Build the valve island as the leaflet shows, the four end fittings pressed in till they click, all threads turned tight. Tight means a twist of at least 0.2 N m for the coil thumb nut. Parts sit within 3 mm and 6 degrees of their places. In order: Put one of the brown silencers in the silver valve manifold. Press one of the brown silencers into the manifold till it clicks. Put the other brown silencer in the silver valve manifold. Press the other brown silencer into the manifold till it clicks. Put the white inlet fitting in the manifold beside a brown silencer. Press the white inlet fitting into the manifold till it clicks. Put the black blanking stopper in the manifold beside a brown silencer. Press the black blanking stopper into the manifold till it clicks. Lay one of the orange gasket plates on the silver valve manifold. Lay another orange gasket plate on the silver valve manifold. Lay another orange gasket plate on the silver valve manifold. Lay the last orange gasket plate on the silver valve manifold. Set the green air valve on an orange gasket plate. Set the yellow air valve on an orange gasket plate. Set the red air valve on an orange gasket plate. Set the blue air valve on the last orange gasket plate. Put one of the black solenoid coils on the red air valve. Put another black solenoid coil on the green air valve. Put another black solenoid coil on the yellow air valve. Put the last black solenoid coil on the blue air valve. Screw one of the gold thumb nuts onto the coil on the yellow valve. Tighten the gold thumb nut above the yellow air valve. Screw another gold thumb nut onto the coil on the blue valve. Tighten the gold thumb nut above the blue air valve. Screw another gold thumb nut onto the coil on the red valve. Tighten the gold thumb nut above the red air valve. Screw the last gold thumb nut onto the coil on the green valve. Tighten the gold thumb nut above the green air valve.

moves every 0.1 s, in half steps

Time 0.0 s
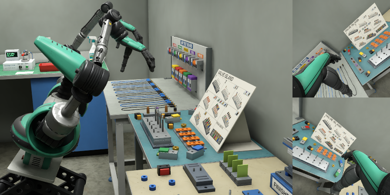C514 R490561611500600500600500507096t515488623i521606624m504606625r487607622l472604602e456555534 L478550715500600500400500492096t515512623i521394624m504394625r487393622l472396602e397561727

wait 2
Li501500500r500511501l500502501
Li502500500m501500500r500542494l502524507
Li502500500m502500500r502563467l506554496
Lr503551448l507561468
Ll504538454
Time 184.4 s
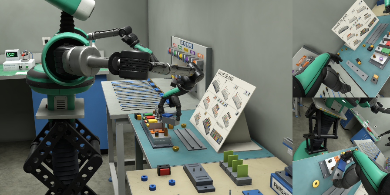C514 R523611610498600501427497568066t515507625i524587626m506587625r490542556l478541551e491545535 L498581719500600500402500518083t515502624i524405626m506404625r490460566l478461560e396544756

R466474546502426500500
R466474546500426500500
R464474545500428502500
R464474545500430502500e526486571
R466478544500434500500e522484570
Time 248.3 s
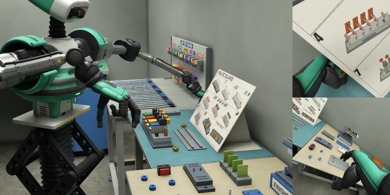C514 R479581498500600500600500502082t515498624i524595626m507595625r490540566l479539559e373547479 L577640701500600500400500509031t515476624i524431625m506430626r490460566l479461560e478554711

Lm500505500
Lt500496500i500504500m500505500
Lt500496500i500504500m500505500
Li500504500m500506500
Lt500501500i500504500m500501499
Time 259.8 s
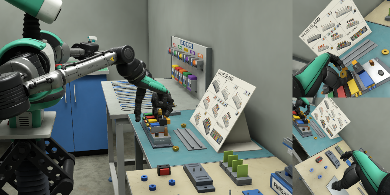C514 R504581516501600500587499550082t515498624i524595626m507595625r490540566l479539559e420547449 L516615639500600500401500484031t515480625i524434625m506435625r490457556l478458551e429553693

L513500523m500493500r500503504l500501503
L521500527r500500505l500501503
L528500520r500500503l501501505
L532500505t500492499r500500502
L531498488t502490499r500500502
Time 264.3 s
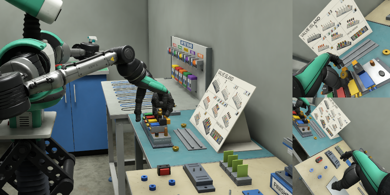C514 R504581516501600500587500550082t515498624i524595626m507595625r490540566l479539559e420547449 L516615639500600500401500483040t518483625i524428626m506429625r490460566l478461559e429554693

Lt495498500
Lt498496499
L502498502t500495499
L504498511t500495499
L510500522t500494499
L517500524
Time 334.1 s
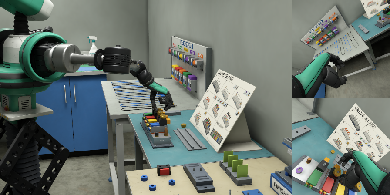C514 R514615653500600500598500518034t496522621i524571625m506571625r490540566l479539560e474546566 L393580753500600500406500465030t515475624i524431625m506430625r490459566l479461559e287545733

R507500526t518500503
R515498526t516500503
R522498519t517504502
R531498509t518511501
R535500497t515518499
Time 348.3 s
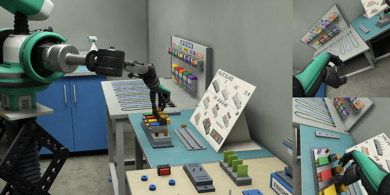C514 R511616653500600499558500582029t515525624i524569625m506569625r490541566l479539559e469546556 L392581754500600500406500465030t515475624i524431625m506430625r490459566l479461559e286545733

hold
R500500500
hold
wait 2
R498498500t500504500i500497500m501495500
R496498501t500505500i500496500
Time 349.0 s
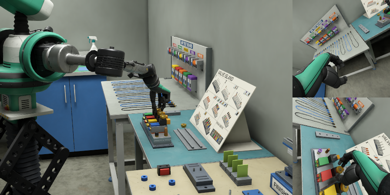C514 R511616653500600500557500582025t515526624i524567625m506567626r490541566l479539559e469546556 L392581754500600500406500465030t515475624i524431625m506430625r490459566l479461559e286545733

R496498501m500495500
Rt500499500i500496500m500494500
Ri500496501m500494500
Ri500496500m500499499
Ri500495500
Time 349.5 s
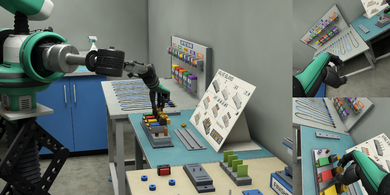C514 R511615653500600500557500582021t514526624i524562626m507562626r490541566l479539559e469546556 L392581754500600500406500465030t515475624i524431625m506430625r490459566l479461559e286545733

R498500498500506500500t501501500i500498500m500498499
R498500498500532500500t501513497i499494498m500492498r500500499l500500499
R500500498500564500500t502521494i498490496m499488496r500500497l500500497e509492514
R500500500500582500500t503522493i498488496m499487495
R502500498500586500500t505524492i497487495m499485493r500500497
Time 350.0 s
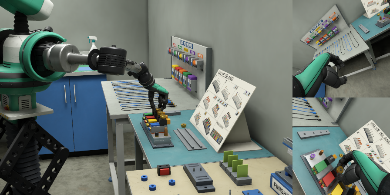C514 R511616654500600500586500551016t513529624i524559625m506563626r490540563l479539557e471545558 L392581754500600500406500465030t515475624i524431625m506430625r490459566l479461559e286545733

R502500498500586500500i497489496r500500497l501501498
R503500497500588500500t506526491i497489496m499482492l501501498
R501498494498588500500t509529488i498489495m498480490r500500497l501501498
R502498490498588500500t512531487i498490496m497478489l500500498e523498572
R500500490498588502500i498491496r500501497l500500498e520496578
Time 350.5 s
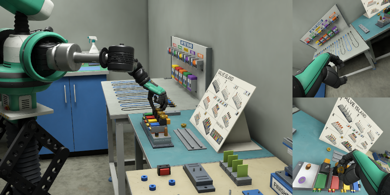C514 R511616654500600501598500480012t507531623i524555624m500561625r490540559l479540554e477545574 L392581755500600500406500465030t515475624i524431625m506430625r490459566l479461559e286545733

R500498490500584500500t515530488l500500498e515500573
R500498492500556502500
R500498492498526502500t517529488i497489495m506481490r500501498l500501498
hold
R500498490t520528488i496489495m506480490
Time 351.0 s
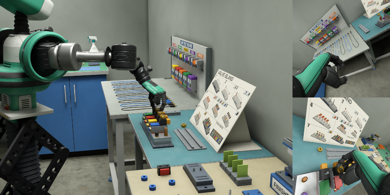C514 R511616654501600500587500451010t505533622i526555624m501562626r490542556l478541551e479546584 L392581754500600500406500465030t515475624i524431625m506430625r490459566l479461559e286545733

hold
Rt510514496i497494497m502489495
Rt499500500i500499500m497497499
Rt499500500i500501500m496499499
Rt501499500i500502500m498500499
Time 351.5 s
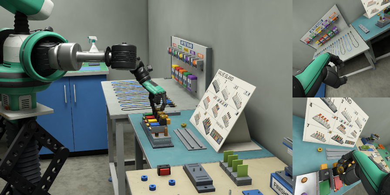C514 R511616654501600500587499451014t504531623i527555624m501564626r490542556l478541551e479546584 L392581754500600500406500465030t515475624i524431625m506430625r490459566l479461559e286545733

Rt501499499i500503500m499501499
Rt501498500i499502500m499502500
Rt505493501i501510500m501508500r500500503l501498502
Rt508493502i499512500m503506500r500499504l501498505
Rt508495502i497511501m504504500r500497505l500499504
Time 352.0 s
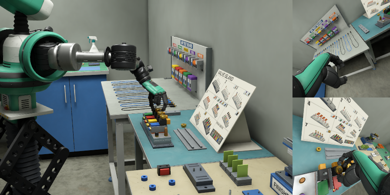C514 R511616653500600500587500450031t511524624i527569625m502570625r490541560l479539554e479546583 L392581754500600500406500465030t515475624i524431625m506430625r490459566l479461559e286545733

Rt505499501i497504501m504501500r500499506l500499503
Rm503500500
R500498500t502500500i499498500m502500500r500501503l500500502
Rt501500500r500500502l500500502
R500498500t501500500
R500488500l501500502
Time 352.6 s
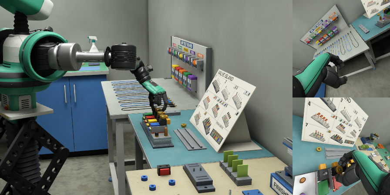C514 R511615653500600500587500450032t515523624i524570625m506571626r490540565l478539557e479545583 L392581754500600500406500465030t515475624i524431625m506430625r490459566l479461559e286545733

R500468500
R509462504502484500500
R526474514500456500500l500500501
R543496519500432500500
R552514523500420500500e493500466
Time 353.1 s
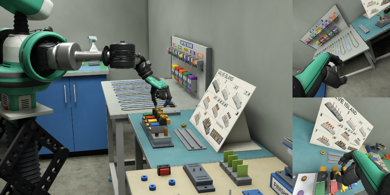C514 R516610655500600500596500474032t515523624i523570625m506571626r490540566l479539559e478544579 L392581754500600500406500465030t515475624i524431625m506430625r490459566l479461559e286545733

R554528526500416500500e493502468
R553530528500414498500e492506470
R554532526502412498500e494510478
R554534526502412500500e499508496
R552532523502418500500e502512509
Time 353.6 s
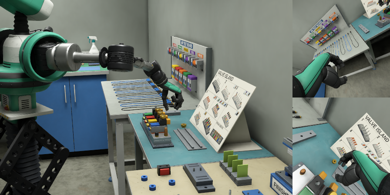C514 R529618662499600499589501546032t515523624i523570625m506571626r490540566l479539560e477545574 L392581754500600500406500465030t515475624i524431625m506430625r490459566l479461559e286545733

R546524522502426498500e507512524
R543524519502432498500e508522530
R541524521502436498500e507526542
R541528521500438498500e507544555
R533528517502448498500e504552556
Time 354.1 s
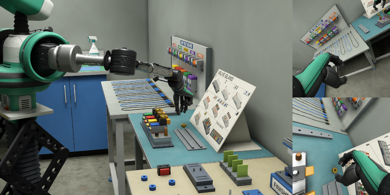C514 R540624667500600499549501587032t515523624i523570625m506571626r490540566l479539560e479551583 L392580754500600500406500465030t515475624i524431625m506430625r490459566l479461559e286545733

R520536510502464500500e499552545
R509526504502480498500
R502514500500492498500
R500502500
hold
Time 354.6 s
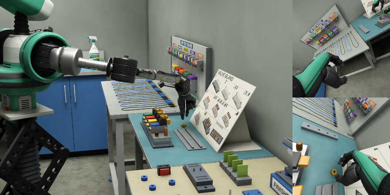C514 R543629669500600500533500594032t515523624i523570625m506571626r490540566l479539560e479558589 L392581754500600500406500465030t515475624i524431625m506430625r490459566l479461559e286545733

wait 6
R500498500
hold
R500498498
R500498498
hold
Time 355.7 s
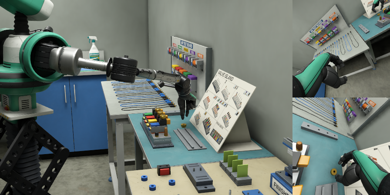C514 R543629669500600500533500594032t515523624i523570625m506571626r490540566l479539560e479558589 L392581754500600500406500465030t515475624i524431625m506430625r490459566l479461559e286545733

hold
R500516500
R498534500500500502500
R498546500
R500542500
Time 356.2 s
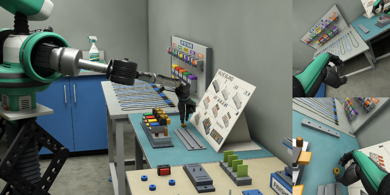C514 R542635669499600500533500594032t515523624i523570625m506571626r490540566l479539560e478561591 L392581754500600500406500465030t515475624i524431625m506430625r490459566l479461559e286545733

R500534500
R498524500
R498512500
hold
hold
Rt500503500i500497500m500497500
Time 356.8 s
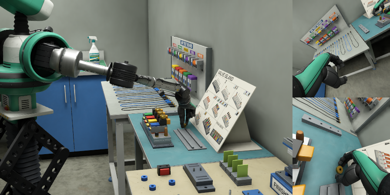C514 R542640668499600500533500594032t515523624i523570625m506570626r490540566l479539560e478564593 L392581754500600500406500465030t515475624i524431625m506430625r490459566l479461559e286545733

Rt500505500i500495500m500495500
Ri500495500m500495500
Rt500504500i500495500m500495500
Rt500504500i500495500m500495500
Rt500504500i500495500m500494500
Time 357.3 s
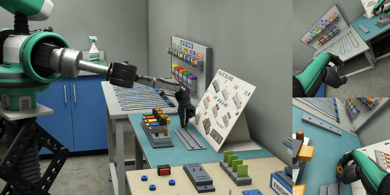C514 R542640668499600500533500594020t515528625i524563626m506564626r490540566l479539560e478564593 L392581754500600500406500465030t515475624i524431625m506430625r490459566l479461559e286545733

Rt500499500i500497500m500500499
Rt501509498i500497499m500496498l500500499
Rt502517494i499494497m500493496r500500497l500500497
Rt502520493i499493497m500491496l501500497
R500496500t501518494i498492497r500500497
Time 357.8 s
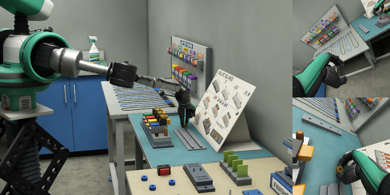C514 R542640668499600500533500594017t516531624i524562625m506563625r491540563l479539557e478564593 L392581754500600500406500465030t515475624i524431625m506430625r490459566l479461559e286545733

R500476500i498491497m500490496r500500497l501501497
R496452499500496500500t501518495
R480432498500482500500i499490497r500500497
R456422497500462500500t501519494r500500497l500500498
R433422496500442500500t502520493m499489496l500500498e502468464
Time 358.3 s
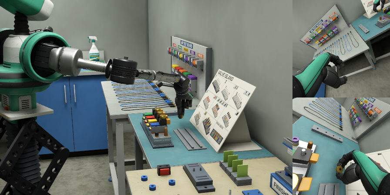C514 R537626668500600500517500599017t515530624i524561625m506563625r491540559l479540553e478559587 L392581754500600500406500465030t515475624i524431625m506430625r490459566l479461559e286545733

R417428495500428500500t502521493r499501498e500472469
R409432495500420500500r499501498l500501498e500476480
R408434492500420502500
R413434494500422502500
R419444495500428502500t502520493r500502499l500501499
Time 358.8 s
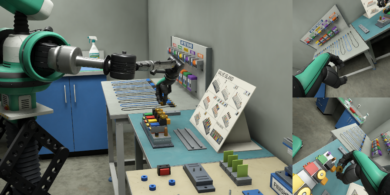C514 R517611666501600500458501591016t515531624i525561625m505562625r490541557l479541551e478553582 L392581754500600500406500465030t515475624i524431625m506430625r490459566l479461559e286545733

R439468497500446502500
R460490497500464502500
R480504498
hold
Ri497489496
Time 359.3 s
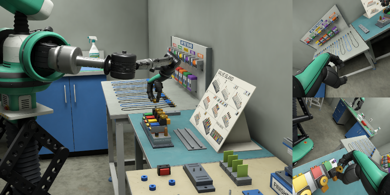C514 R508607666500600500435500576016t515531624i525561625m505562625r490543556l478542551e479553582 L392581754500600500406500465030t515475624i524431625m506430625r490459566l479461559e286545733

hold
hold
hold
hold
R501506496
R502512492
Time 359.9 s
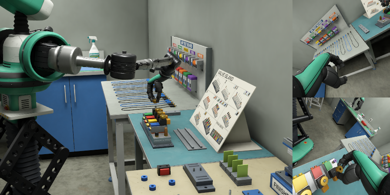C514 R508608665500600500435500576016t515531624i524562625m505562625r490543556l478542551e479553582 L392581754500600500406500465030t515475624i524431625m506430625r490459566l479461559e286545733

R501514494
R502512502
R500512508
R500512508
R502512502
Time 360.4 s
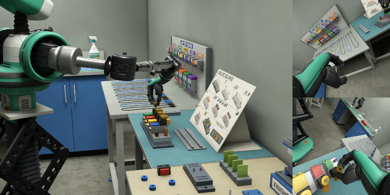C514 R509611666500600500435500576016t515531624i524561625m505562625r490543556l478542551e479554583 L392581754500600500406500465030t515475624i524431625m506430625r490459566l479461559e286545733

R500512500
R500516498
R500514500500506500500
R500510500500538500500e495494464
R500504500500574498500e488482430
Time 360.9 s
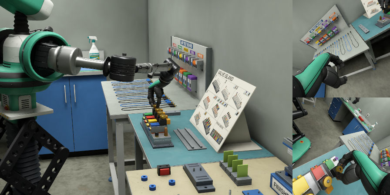C514 R509614666500600499442500582016t516530624i524561625m505561625r490543556l478542551e478555581 L392581754500600500406500465030t515475624i524431625m506430625r490459566l479461559e286545733

R502502498500596498500
R502502498500600500500
R502502498502596500500
R502502498502588500500
R502502498500584500500
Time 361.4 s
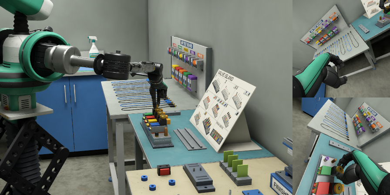C514 R509614666500600500526500597016t515530624i524561625m505561625r490543556l478542551e474551566 L392581754500600500406500465030t515475624i524431625m506430625r490459566l479461559e286545733

R500502498500584500500
R500502498500588500500
R500502498500594500500
R502502498500598500500
R500502498500602498500
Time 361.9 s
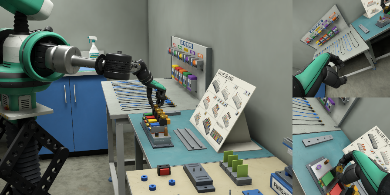C514 R509614666499600500582501558016t515530624i524561625m505562625r490543556l478542551e475551568 L392581754500600500406500465030t515475624i524431625m506430625r490459566l479461559e286545733

R500500498498590498500
R500500498498556500500
Rt501520493
R501500496500504500500
hold
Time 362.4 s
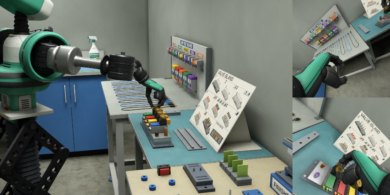C514 R509614666500600500598500519016t515530624i524561625m505562625r490543556l478542551e477553576 L392581754500600500406500465030t515475624i524431625m506430625r490459566l479461559e286545733

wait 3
R502502498t500514496i499493498m501494498
R506502499t500503499i500498499m500498499
R508502500t500499500i500501500m500501500
R512502503500500502500t500499500i500502500m499502500
R514502503i500503500m500503500
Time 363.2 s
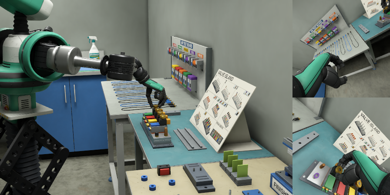C514 R510614666500600500598500518021t515526625i524562625m505562625r490543556l478542551e477553576 L392581754500600500406500465030t515475624i524431625m506430625r490459566l479461559e286545733

R517500506t500500499i500503500m500503500
R515500516t500498499i500507500m500508500r500499502l500499501
R515502524t500500499i500507500m500507500r500497503l500498505
R519502525m501505500r500498506l500499504
R527500518t502506499r500499504l501498504
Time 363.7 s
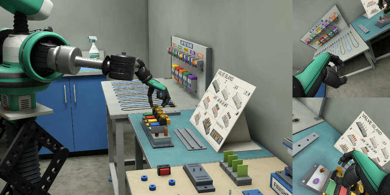C514 R513615669499600500598501518041t514515624i524570625m506571625r490540560l478540554e478554580 L392581754500600500406500465030t515475624i524431625m506430625r490459566l479461559e286545733

R532498505t501509499r500500503l501499504
R533498491t500511499r500500502l501499504
R525500477t497511499r500500502
R515500468t494509499r500500502
R499502465t492504500r500500502l500500501
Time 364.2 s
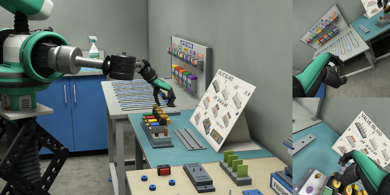C514 R519614668500600500598500518027t520528623i524571625m506571625r490540564l479539559e478554579 L392581754500600500406500465030t515475624i524431625m506430625r490459566l479461559e286545733

R484502470t492498500r500500502
R473502482t494494501
R468502497t496491501
R471502512t498489502
R475500523500500500500t501489502e505496515
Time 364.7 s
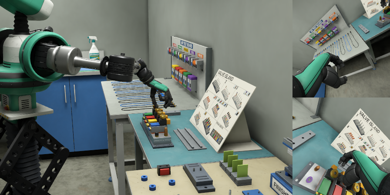C514 R514615664500600500598500518029t509527623i524571625m506571625r490540566l479539559e477554575 L392581754500600500406500465030t515475624i524431625m506430625r490459566l479461559e286545733

R487500532t504490502
R499498535t507494501
R514498530t509499501
R526498520t509504500
R532498505t507508500
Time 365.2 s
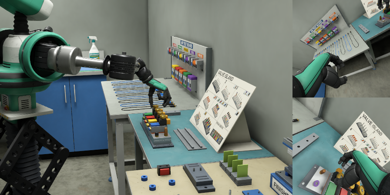C514 R514615670500600500598500518044t515511625i524571625m506571625r490540566l479539559e478554581 L392581754500600500406500465030t515475624i524431625m506430625r490459566l479461559e286545733

R531498490t504511499
R523498478t500512499
R515500470t496511499
R501500467t492508499
R488502469t490502500
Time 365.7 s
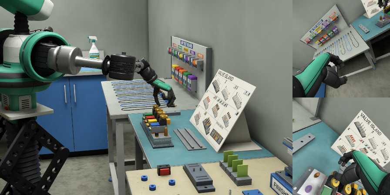C514 R518615667500600500599500517026t525530623i524571625m506571625r490540566l479539559e478554578 L392581755500600500406500465030t515475624i524431625m506430625r490459566l479461559e286545733

R476504478t488496501
R469504491t488490502
R468504507t491486502
R473502523t496484502
R485500532t501486502
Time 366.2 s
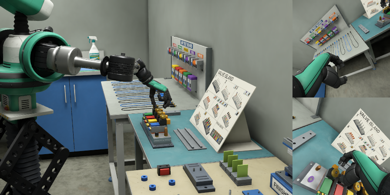C514 R513615665500600500598500517031t506525623i524571625m506571625r490540566l479539559e477554576 L392581754500600500406500465030t515475624i524431625m506430625r490459566l479461559e286545733

R499498535t506490502
R514498530t509496501
R524498520t510502501e504496519
R531498507t508507500e502492509
R532500493t505511500
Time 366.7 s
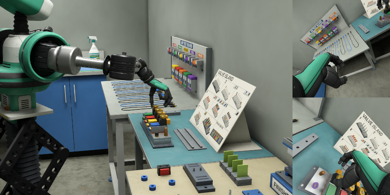C514 R515615670500600500598500518048t516508625i524571625m506571625r490540566l479539559e478554581 L392581754500600500406500465030t515475624i524431625m506430625r490459566l479461559e286545733

R525500481t501514499
R517500469t497516499
R503500466t493514499
R493500466t488515498
R485502472t485514498
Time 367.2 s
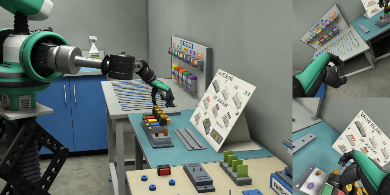C514 R516615667500600501598500518038t531518625i524571625m506571625r490540566l479539559e478554577 L392581755500600500406500465030t515475624i524431625m506430625r490459566l479461559e286545733

R482502480t481510499
R482502490t479505499
R484500499t476500500
R490500498t474495500
Rt475492500
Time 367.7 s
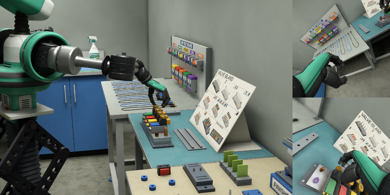C514 R511615668500600500598500517025t524531623i524571625m506571625r490540566l479539559e478554578 L392581755500600500406500465030t515475624i524431625m506430625r490459566l479461559e286545733

Rt474493499
Rt476497497
hold
R503502503t503501500
R503500517t514499503
